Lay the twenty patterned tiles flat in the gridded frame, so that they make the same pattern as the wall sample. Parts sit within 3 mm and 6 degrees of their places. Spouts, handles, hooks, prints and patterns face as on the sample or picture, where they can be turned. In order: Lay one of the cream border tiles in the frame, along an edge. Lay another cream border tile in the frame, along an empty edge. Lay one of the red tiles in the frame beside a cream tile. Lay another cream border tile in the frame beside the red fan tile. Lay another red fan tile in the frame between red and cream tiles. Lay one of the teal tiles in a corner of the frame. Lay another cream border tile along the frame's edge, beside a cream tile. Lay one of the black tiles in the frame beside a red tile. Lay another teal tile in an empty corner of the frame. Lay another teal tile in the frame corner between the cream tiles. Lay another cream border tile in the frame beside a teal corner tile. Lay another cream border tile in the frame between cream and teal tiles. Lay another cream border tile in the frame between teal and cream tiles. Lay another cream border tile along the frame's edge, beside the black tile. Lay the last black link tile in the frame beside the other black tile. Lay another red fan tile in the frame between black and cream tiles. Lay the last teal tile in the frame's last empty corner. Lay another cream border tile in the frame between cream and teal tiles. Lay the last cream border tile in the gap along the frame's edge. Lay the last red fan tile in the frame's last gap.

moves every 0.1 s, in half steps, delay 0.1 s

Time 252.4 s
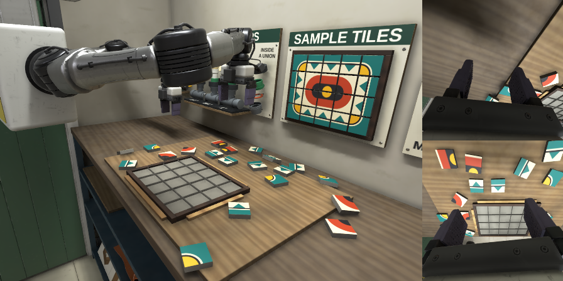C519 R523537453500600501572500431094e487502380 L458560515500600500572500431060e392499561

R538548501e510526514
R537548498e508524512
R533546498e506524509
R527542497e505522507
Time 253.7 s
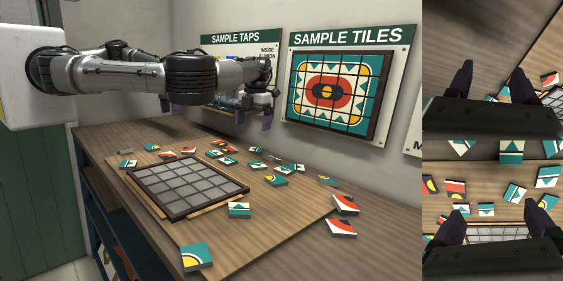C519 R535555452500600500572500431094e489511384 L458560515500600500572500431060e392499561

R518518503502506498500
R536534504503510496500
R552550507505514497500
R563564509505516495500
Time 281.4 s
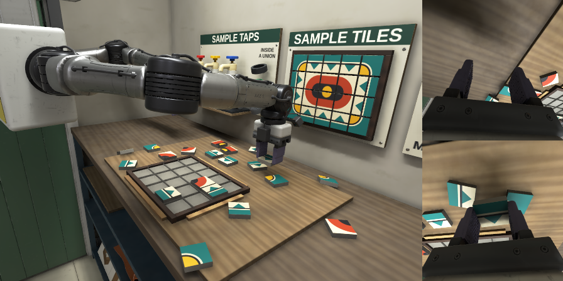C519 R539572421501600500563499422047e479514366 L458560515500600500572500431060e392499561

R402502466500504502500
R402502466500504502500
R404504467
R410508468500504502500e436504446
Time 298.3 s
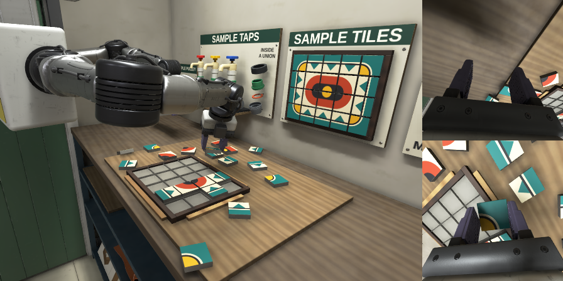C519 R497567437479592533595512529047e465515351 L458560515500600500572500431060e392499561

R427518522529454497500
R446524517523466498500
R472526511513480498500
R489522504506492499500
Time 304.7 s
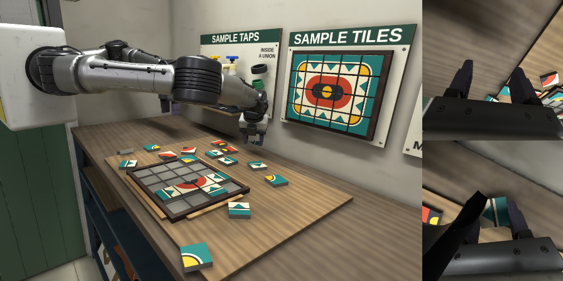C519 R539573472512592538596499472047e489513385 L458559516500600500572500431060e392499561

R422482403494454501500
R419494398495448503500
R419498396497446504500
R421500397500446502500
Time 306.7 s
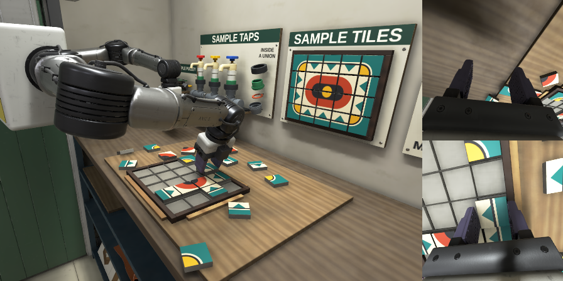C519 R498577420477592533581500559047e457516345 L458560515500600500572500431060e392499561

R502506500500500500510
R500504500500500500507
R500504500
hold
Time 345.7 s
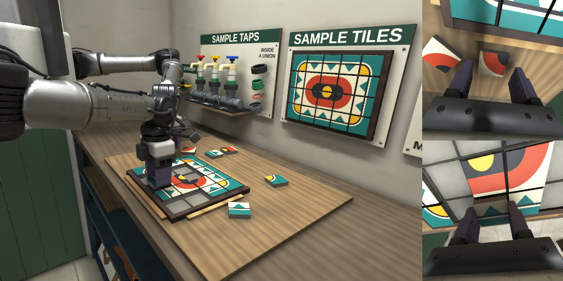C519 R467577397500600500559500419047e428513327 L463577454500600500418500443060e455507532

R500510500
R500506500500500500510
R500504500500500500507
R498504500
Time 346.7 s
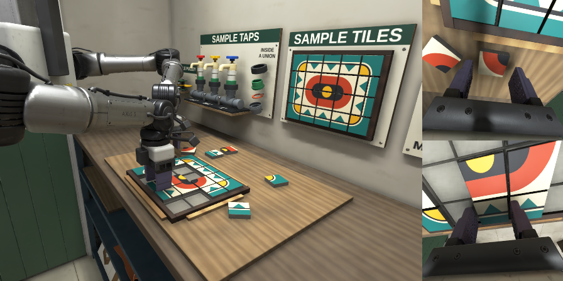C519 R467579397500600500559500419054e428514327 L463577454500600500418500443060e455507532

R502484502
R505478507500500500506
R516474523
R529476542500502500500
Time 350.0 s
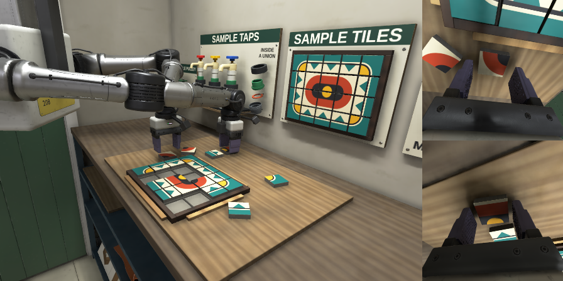C519 R518582470500600500546500411060e457523417 L463577454500600500418500443060e455508532

R500502498
hold
hold
hold
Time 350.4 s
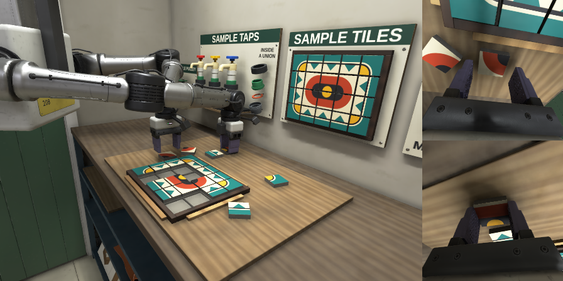C519 R518582470501600500546500411047e457523417 L463577454500600500418500443060e455508532

R500500500500500500491
R500498500
R498490500
R498474498e505478495
R497460493
R488454478500498500500
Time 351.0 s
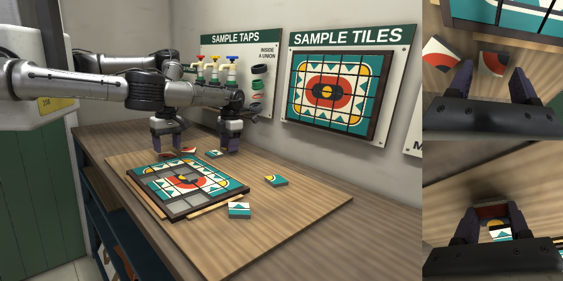C519 R518579469501600500546500411047e458520415 L463577454500600500418500443060e455507532

R477458455500496502500
R467470433500496502500
R458486417500494500500e506476385
R453496410500494500500
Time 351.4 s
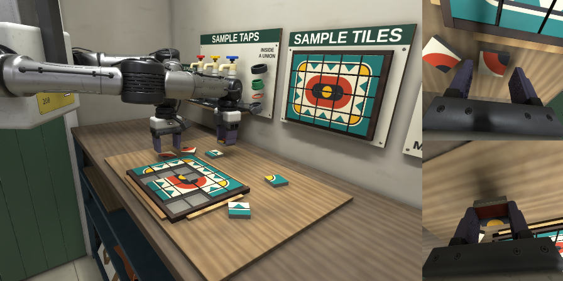C519 R513571459501600500548500413047e459514394 L463577454500600500418500443060e455507532

R453500410500494502500
R453502410500492502500
R453500410500492502500
R453500410500494502500
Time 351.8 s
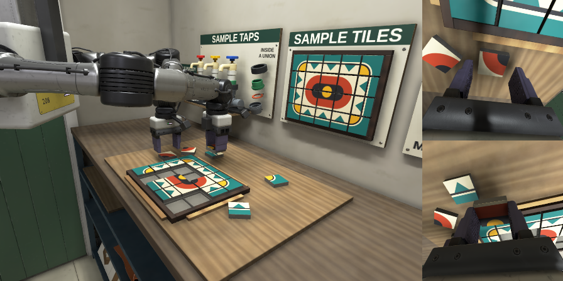C519 R503571440501600500553500415047e456513371 L463577454500600500418500443060e455507532

R453502410500494500500e466492405
R453506410500494500500e462492408
R454508415500494502500e460498416
R464512431500494502500e465504433
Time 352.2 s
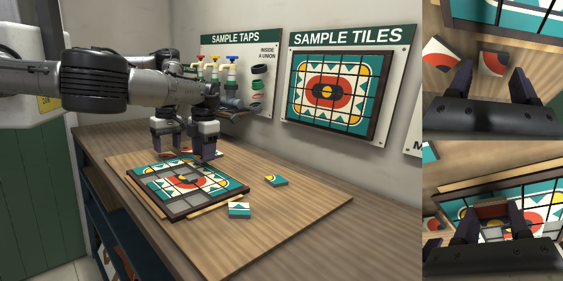C519 R493572422501600500557500418047e448512352 L463577454500600500418500443060e455507532

R474516451e474504455
R486516473
R494514489500498500500
hold
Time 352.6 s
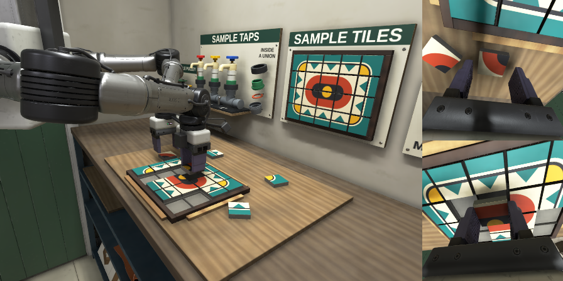C519 R488575412500600500559500419047e444513345 L463577454500600500418500443060e455508532

R500504500
hold
hold
R500504500 L500512500
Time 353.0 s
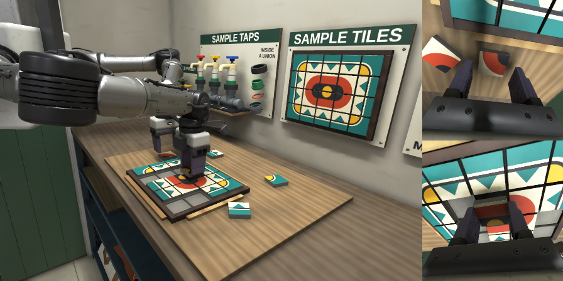C519 R488576412500600500559500419047e444513345 L463577454500600500418500443060e455508532

R502510500 L500524500498500500500
R500514500 L500524500
R500512500 L500516502
R500510500 L500510500
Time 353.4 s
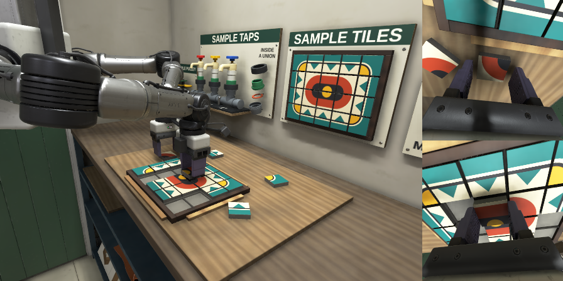C519 R488578412500600500559500419047e444514345 L463581454500600499418500443060e455510532

R502506500500502500510 L500508500500500500479
R500504500500502500507
R500502500 L500502500
L502502500
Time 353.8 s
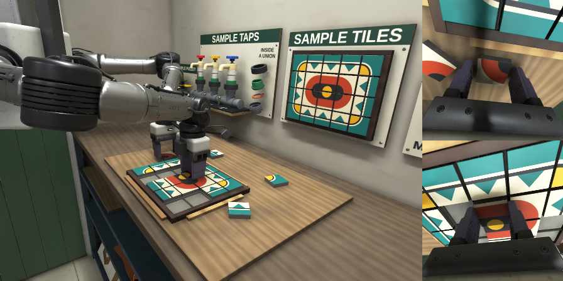C519 R488579412500600500559500419054e444515346 L463582454500600499418500443060e455511532

hold
L500500500
hold
R500498500 L500496500
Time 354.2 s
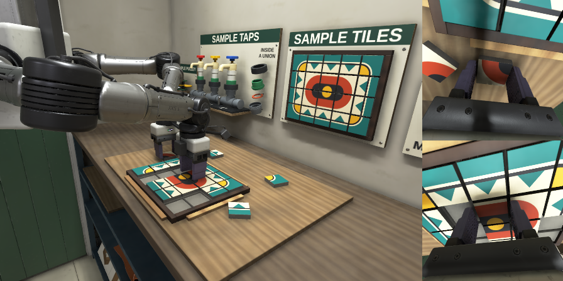C519 R488579412500600500559500419054e444515346 L464582454500600499418500443047e455511532

R500494500 L500490500
R504484501 L500478498500500500491e500482500
R510476500500500498506 L503466494e499474496
R533472500501504496500 L509458483
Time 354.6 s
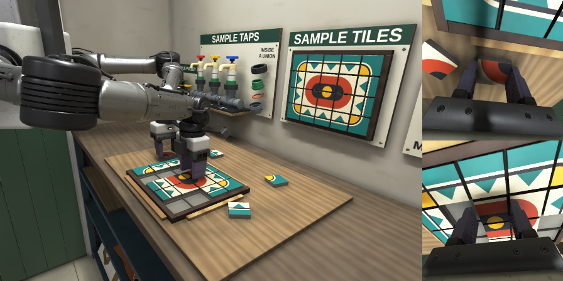C519 R488577412500600500558500419054e444513346 L463579454500600499418500443047e455508531

R553476497501506494500e510492514 L515462472
R581478500504510491500e517488527 L524470458
R602492498506512487500e522498536 L529488448
R610498497506514487500 L530498444
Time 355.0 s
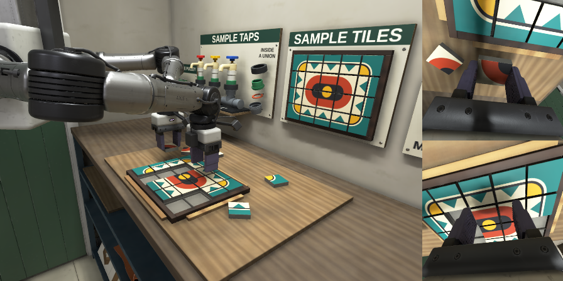C519 R502573412506600502554499416060e447512351 L467573447500600500418500443047e456506524

R612500498506514487500 L529498442500498500500
R612502500507514485500 L529500442
R612502498507514485500 L531500442
R612502498507514485500 L530502444
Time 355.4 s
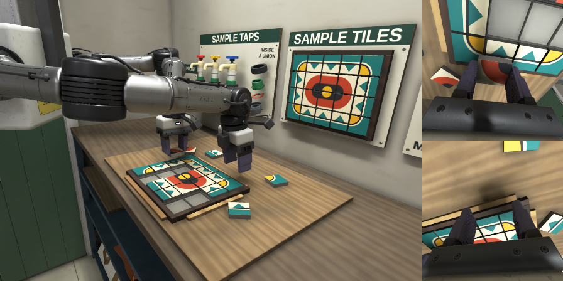C519 R525572412515599506545498411060e453516364 L474572435500600500419500442047e456508511

R608508499506512487500 L530506446
R589514500506510489500 L524510458500498498500
R565520499506508491500 L516512468
R535522500 L509512483e498506477
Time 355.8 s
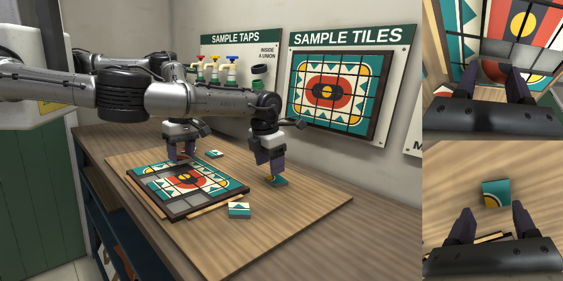C519 R546574411523597509537500407060e458521383 L479574425500600500419500441047e455511500

R514520500501502496500 L503512492e497500491
hold
L500502498
hold
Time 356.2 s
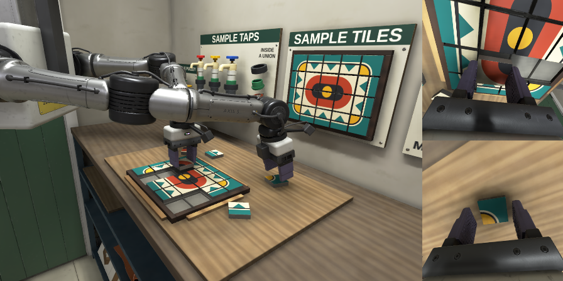C519 R549577411526596510536500407060e458523386 L480576423500600500419500441047e455511499

hold
R502510500 L500506502500500502500
R502518500 L500512500
R502520502 L500514500
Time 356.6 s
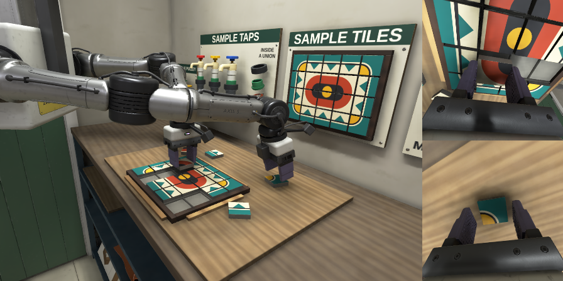C519 R549578411526596510536500407060e458524388 L480577423500600500419500441047e455513499

R500514502 L500512500
R500510500 L500510500
R500506498500500500479 L500506500500500500510
R500504500 L500504500500500500507
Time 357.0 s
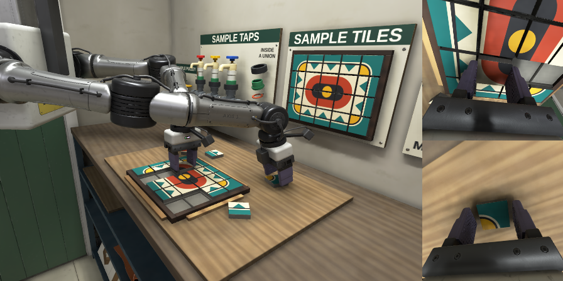C519 R549581411526596510536500407060e458525389 L480579423499600500419499441047e455514498

R500502500
R500502500 L500502500
hold
hold
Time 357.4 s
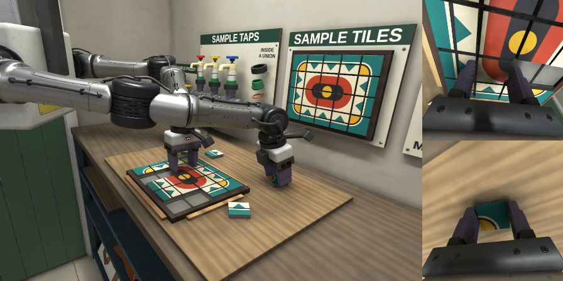C519 R549582411526596510536500407048e458525389 L480579423499600500419499441054e455514498

R500500500
R500496500500500500492 L500498500
R500490500 L500494500
R496474497500502500500 L502488502
R491460494500506502500e496468463 L505482505
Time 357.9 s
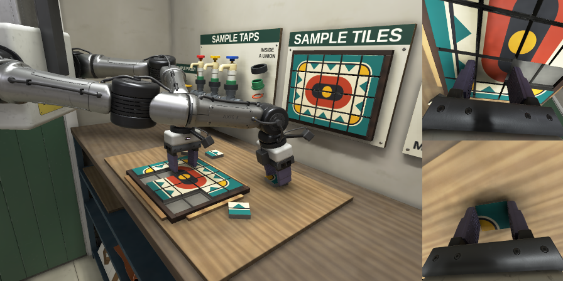C519 R549580411526596510536500407047e458524387 L480579423499600500419500441054e455513499

R473452483499516504500 L511480516
R450456471501528504500 L519482528
R423470456501544506500 L529488544
R400484446501556508500 L533492553500502500500
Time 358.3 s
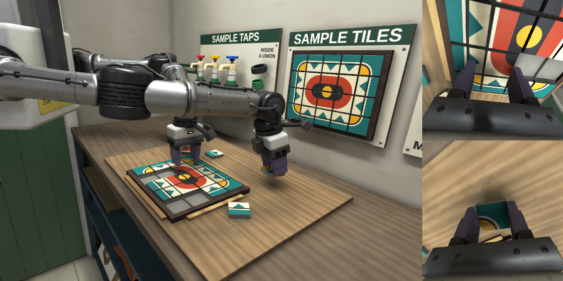C519 R542571407525597506521500402047e455516368 L483575427500600500419500441054e456512504

R387494439499562506500e450470379 L538498562e504494547
R382498434499568504500e443474388 L543500567500502500500e502496547
R378500432499570504500e439480400 L545500567500502500500e503496543
R376500431498572502500e435488407 L545500567500502500500
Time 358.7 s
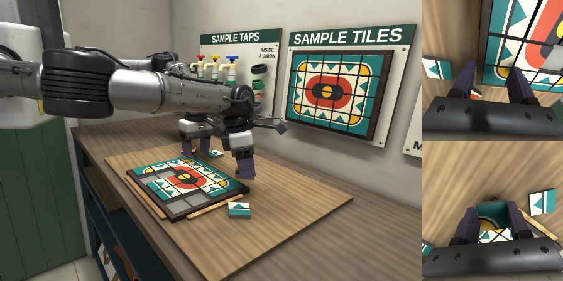C519 R518570394522597494475500403047e443510344 L492574441500600500418499442054e457511513

R378504434496570499500e433490417 L543502567500502500500
R382508434496568497500 L543508567
R397514441497560495500 L536512559500502500500
R419518455497548495500 L529514544
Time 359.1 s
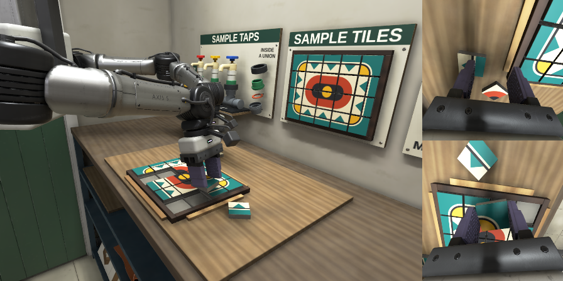C519 R493571380518597482432499427047e429510328 L501575454499600499418499443054e456512522

R448520471498530498500 L519516528
R476518486498514500500 L512514514
R493512495500506500500 L503510505
R500506500500502500500
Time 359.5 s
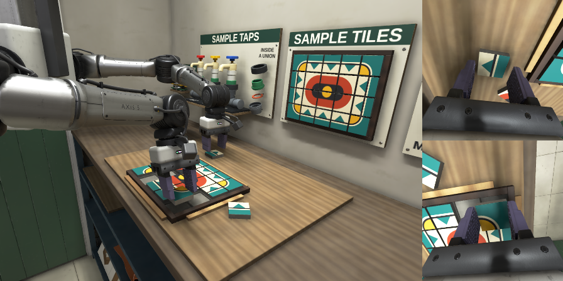C519 R483575375516596478419500441047e425512324 L504578460499600499417499444054e456514523

hold
R500500500
hold
R500504500 L500504498
R500514500 L500510498502502500500
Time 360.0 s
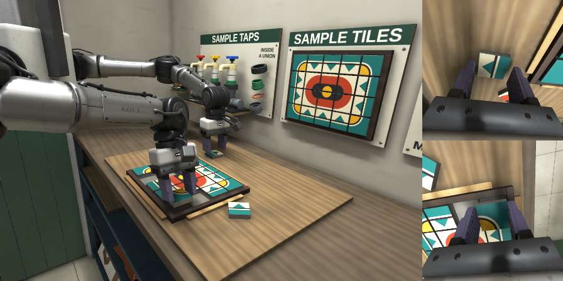C519 R483575375516596478419500441047e425512324 L504579460500600499417499444054e456514523

R498518498 L500516500
R498516498 L500514500
R500510498 L500512500
R500508498500500498510 L500508500500500498485
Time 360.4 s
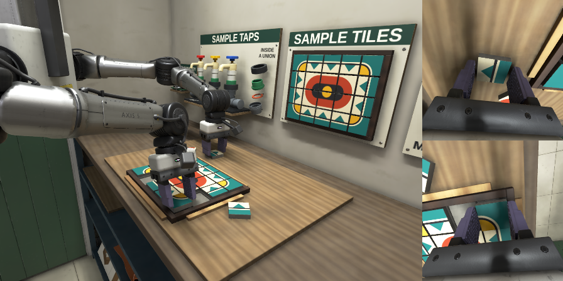C519 R483579375516596478419500441047e425514324 L504582459499600500417500445054e456516522

R500506500500500498507 L502506500
R500504500500500500500
L500502500
R500500500
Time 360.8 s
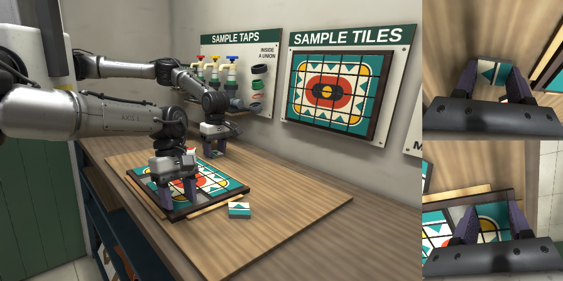C519 R483579374516596478419500441057e425514324 L504583459500600500417500445047e456517522

hold
hold
L500498500500500500491
R500496500 L500494500
R500490500e502488500 L498482498
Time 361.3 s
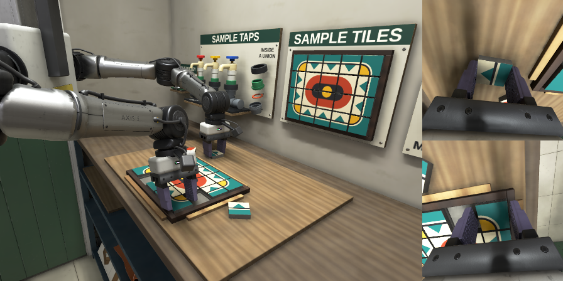C519 R483579374516596478419500441054e425514324 L504582459500600500417500445047e456516522

R502480500500502500503 L497466495
R510476500502506500500 L488454486e502468500
R520476500506510501500e502492502 L475452471e501466492
R533480498510518500500 L456464450500498500500e501474482
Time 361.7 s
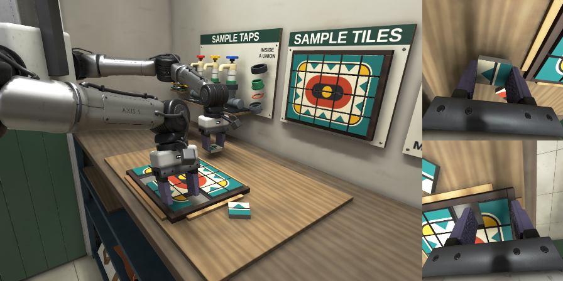C519 R485575375515597479417501444057e425511325 L501574456500600500417501445047e456511522

R543490496512524502500 L441482431e501486470
R550496495512528502500 L433492421500498502500e501490458
R552500495514528502500 L431498419e501494451
R553500497514530502500 L431500421500498500500e499494451
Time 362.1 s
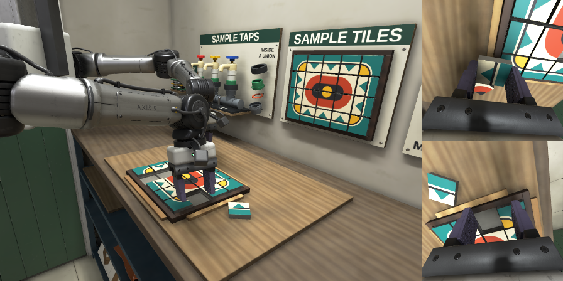C519 R495573373510598486408504462057e429512328 L488571441500600501418500443047e456508514

R551500497512530502500 L431500421
R551500497511530504500 L431500421
R552500495511528504500 L429500418500498502500
R552502495511528504500 L431502419
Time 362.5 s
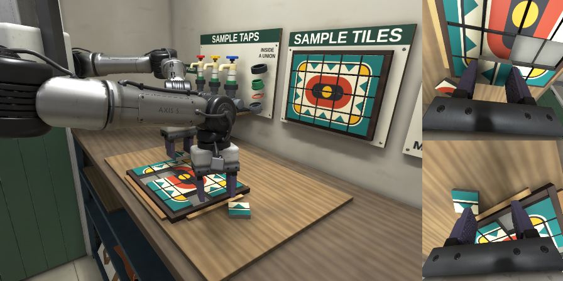C519 R506573373505600493402504483057e435514334 L473571424500600501418500442047e456508502

R549504497511528504500 L432506423e488500433
R543508497509526504500 L442512435500498500500
R535512498506520503500 L455516447
R523514498504512503500 L471518466
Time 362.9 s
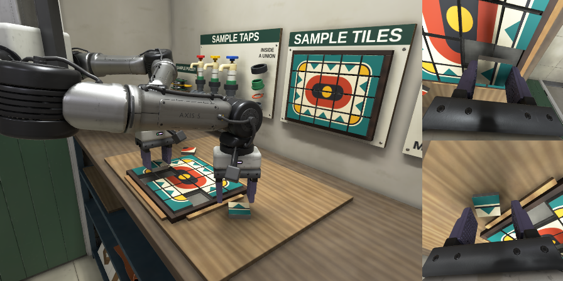C519 R515575372501600499400501501057e441516341 L461574410500600501419500441047e453509489

R510512500 L486516485498500500500
R502508500 L496512497
R500504500500500500500 L500506500
hold
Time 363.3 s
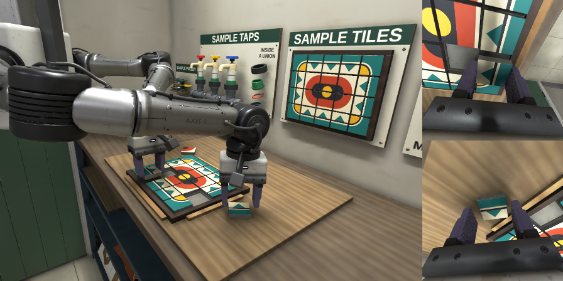C519 R517577372500600500400500504057e442517342 L459576408500600500419500441047e452511487

hold
R500502500 L500500500
R500512500 L500508500
R500522500 L500514498
